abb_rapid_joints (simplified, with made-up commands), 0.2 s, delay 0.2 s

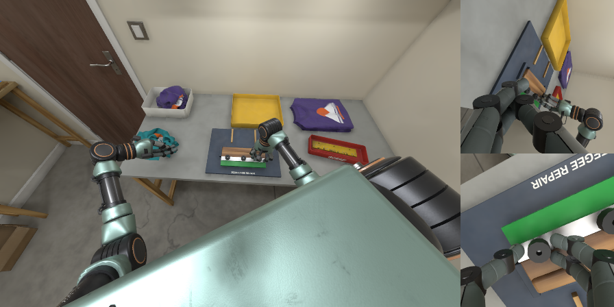R joints 0 22 102 22 -101 -36, 419 -344 857, 0 0 -100, 77 64 0, 29, tips 0 -24 145, 12 23 146, -12 23 147. L joints 22 0 84 58 -88 109, 573 36 1008, 18 -85 -50, 10 -49 87, 0, tips 0 -27 140, 12 -18 154, -12 -17 154. Torso joints 806. Base. Camera 116 -30 1554, 48 -22 -85, -42 -91 0
T_ROB_R: MoveAbsJ [0.4,21.9,101.7,22.4,-101.1,-35.7], v10, fine, tool0;
T_ROB_R: g_MoveTo 29.3;
T_ROB_R: Set_thumb [0.0,-23.6,145.2];
T_ROB_R: Set_index [11.5,22.9,146.4];
T_ROB_R: Set_middle [-11.5,22.6,146.8];
T_ROB_L: MoveAbsJ [21.7,-0.4,84.0,57.7,-87.7,109.5], v10, fine, tool0;
T_ROB_L: g_MoveTo 0.0;
T_ROB_L: Set_thumb [0.0,-26.6,139.7];
T_ROB_L: Set_index [11.5,-18.1,153.9];
T_ROB_L: Set_middle [-11.5,-17.4,153.9];
Set_torso [806.3];
Set_base [0.0,0.0,0.0];

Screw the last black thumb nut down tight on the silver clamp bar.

T_ROB_R: MoveAbsJ [0.4,21.9,101.5,22.2,-100.8,-88.5], v10, fine, tool0;
T_ROB_R: g_MoveTo 29.1;
T_ROB_R: Set_thumb [0.0,-23.9,145.3];
T_ROB_R: Set_index [11.5,23.0,146.4];
T_ROB_R: Set_middle [-11.5,22.5,146.8];
T_ROB_L: Set_thumb [0.0,-32.5,135.7];
T_ROB_L: Set_index [11.5,-14.3,155.1];
T_ROB_L: Set_middle [-11.5,-14.2,151.8];
Set_base [0.0,0.1,0.0];
